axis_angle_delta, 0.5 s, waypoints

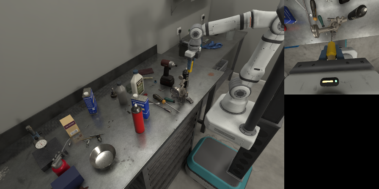R 348 113 314, 5 0 -100, -4 -100 0, 25. Base. Camera -59 950 853, 56 -53 -64, -74 -67 -10

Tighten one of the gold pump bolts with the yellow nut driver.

position: 0.5 -0.1 -0.1; gripper: 1.5
